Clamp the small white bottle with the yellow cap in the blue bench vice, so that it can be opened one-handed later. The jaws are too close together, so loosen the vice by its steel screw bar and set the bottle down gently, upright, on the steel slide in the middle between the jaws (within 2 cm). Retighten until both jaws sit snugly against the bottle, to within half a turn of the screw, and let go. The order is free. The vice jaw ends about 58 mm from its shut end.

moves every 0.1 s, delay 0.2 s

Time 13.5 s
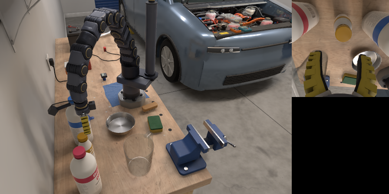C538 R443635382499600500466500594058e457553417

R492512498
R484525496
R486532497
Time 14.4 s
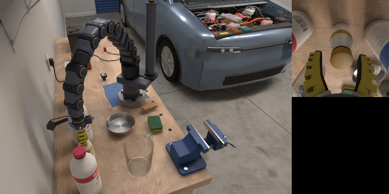C538 R437652381500600500466500594058e451565410

hold
hold
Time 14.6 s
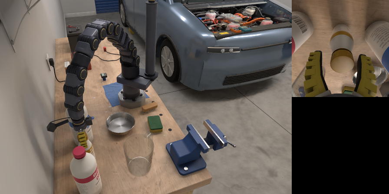C538 R437653381499600500466500594058e451565410

hold
hold
R499500500
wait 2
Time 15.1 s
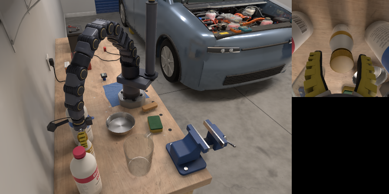C538 R437653381499600500466500594058e451565410

hold
R500500500500500500460
R500500500500500500460
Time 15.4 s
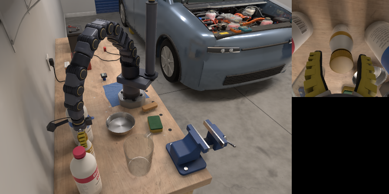C538 R437653381499600500466500594058e450566410

R500500500500500500460
R500500500500500500460
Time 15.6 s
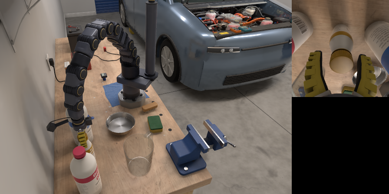C538 R437653381499600500466500594042e450566410

R500500500500500500490
R501500500500500500490
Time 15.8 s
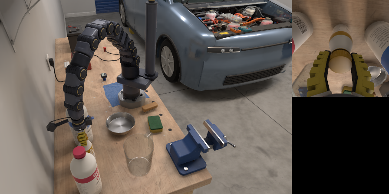C538 R437653381499600500466500594033e451565410

R502494501500500500490
R504483501
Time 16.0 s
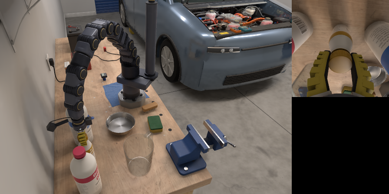C538 R437653381499600500466500594033e451565410

R508469502
R513458504
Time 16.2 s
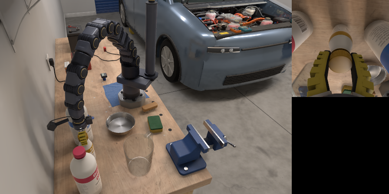C538 R438649381499600500466500594033e452563411

R522453508
R534454512
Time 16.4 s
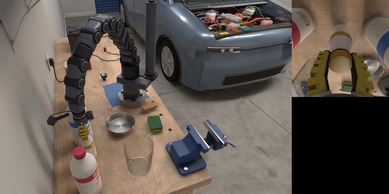C538 R441640382499600500466500594033e455557415

R542456515500498499500
R547459517500496499500e534470528
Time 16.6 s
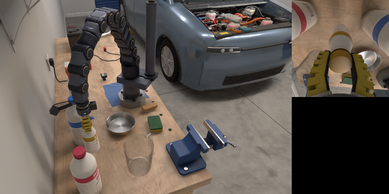C538 R450628385499600500466500594033e462549420

R551464515500491500500e535475526
R555468513500483500500
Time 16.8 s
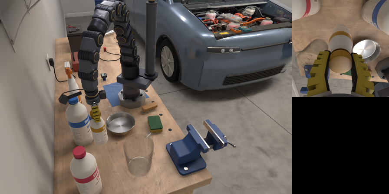C538 R458621388500600500464500593033e469542426

R559475511500477500500
R562483507500473500500
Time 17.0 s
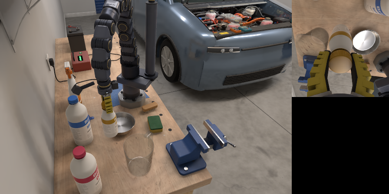C538 R470614391500600500453500588033e477538432

R563490504501470500500
R564495501500468500500
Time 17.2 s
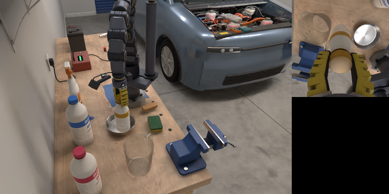C538 R483611393500600500436500577033e485536435

R564498499499467500500
R566499499500466500500
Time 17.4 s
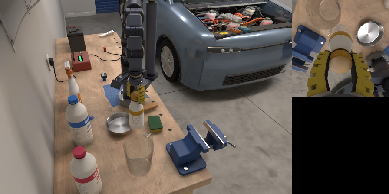C538 R497610393500600500420500559033e493536436

R565500500501466500500
R564499500500467500500
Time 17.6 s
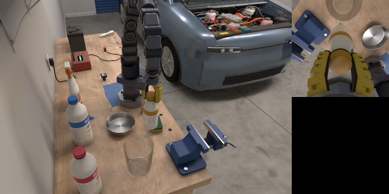C538 R512609393500600500407500537033e502537435

R564500500500469500500
R564501499500471499500
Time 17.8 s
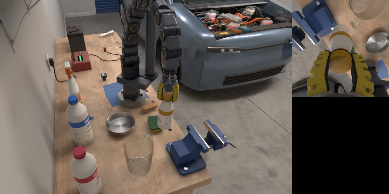C538 R526609393499600500401499512033e510539434

R561503500500474499500
R557508500499478500500
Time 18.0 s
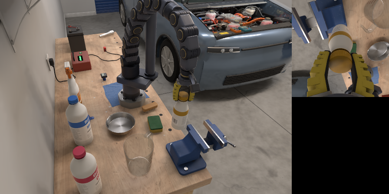C538 R540610393500600500401500489033e518542432

R549511500500485500500
R538512500500493499500
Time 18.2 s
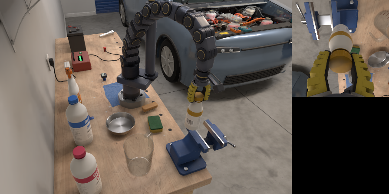C538 R553611393500600500404500472033e526547431

R525511500
R510505500
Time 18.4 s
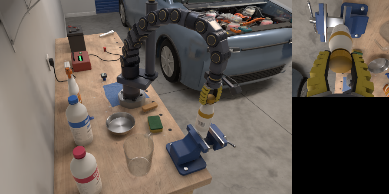C538 R562614393500600500406500466033e531551428

hold
hold
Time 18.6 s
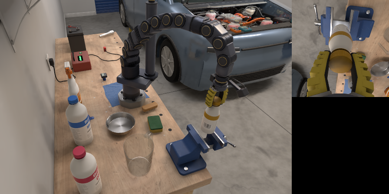C538 R565616393500600500406500466033e533553428

hold
hold
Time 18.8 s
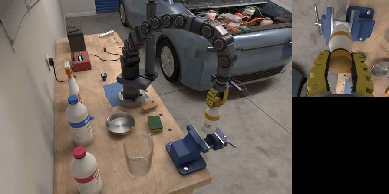C538 R564616393500600500406500466033e533553428

hold
R499499499
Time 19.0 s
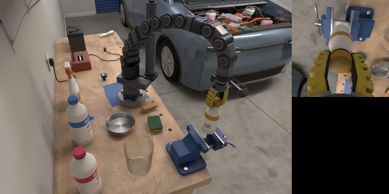C538 R564616393500600500406500466033e533553428

hold
hold
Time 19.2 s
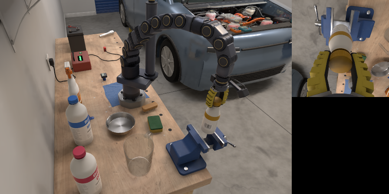C538 R564616393500600500406500466033e533553428

hold
R501504501
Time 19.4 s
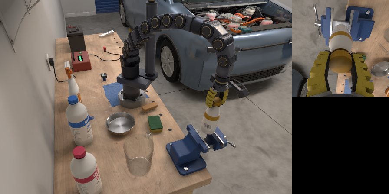C538 R564616393500600500406500466033e533553428

R501511502
R501517502
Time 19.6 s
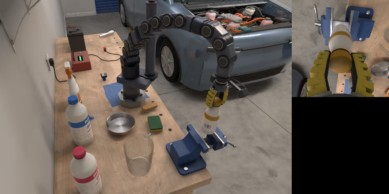C538 R564616393500600500406500466033e533553428

R500521501
R499526500
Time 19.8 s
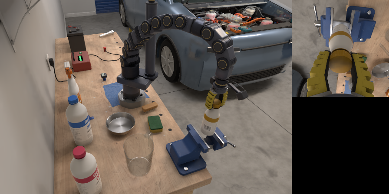C538 R565620393501600499406500466033e534555428

R500528499
R500526500
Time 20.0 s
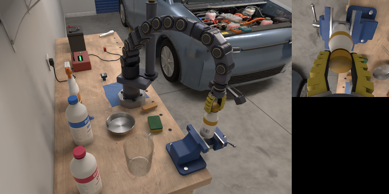C538 R564626393500600500406500466033e535557427

R500522501
R501514501
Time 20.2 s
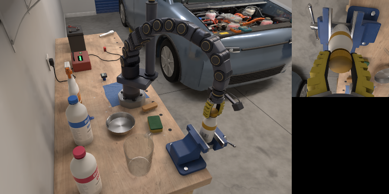C538 R564632393500600500406500466033e536560426

R501507500
R500503499
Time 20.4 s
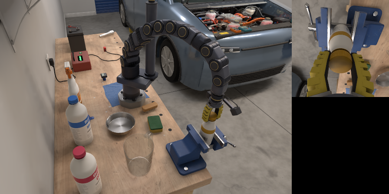C538 R564636393500600500406500466033e536562426

hold
R500499500
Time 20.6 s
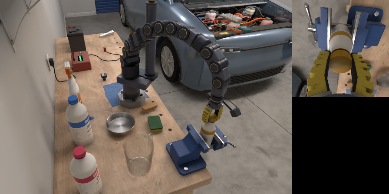C538 R564637393500600500406500466033e537563426

hold
hold
